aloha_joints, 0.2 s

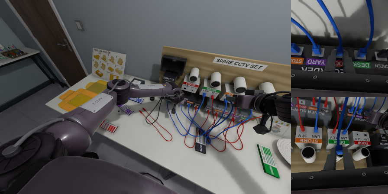R joints 68 66 -51 119 -65 -21 111, 575 -208 323, 72 26 -64, -34 94 0, 14. L joints 76 11 -95 60 -45 -36 126, 701 24 75, 63 0 -78, 1 100 1, 14. Torso joints 748. Base. Head 24 46. Camera 129 31 659, 63 28 -72, 41 -91 0
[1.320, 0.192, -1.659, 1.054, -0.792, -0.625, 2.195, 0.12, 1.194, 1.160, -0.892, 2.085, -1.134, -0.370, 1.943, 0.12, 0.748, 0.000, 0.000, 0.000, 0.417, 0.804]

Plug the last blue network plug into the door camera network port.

[1.321, 0.198, -1.668, 1.066, -0.777, -0.629, 2.196, 0.23, 1.194, 1.164, -0.890, 2.092, -1.136, -0.370, 1.947, 0.00, 0.748, 0.000, 0.000, 0.000, 0.417, 0.804]
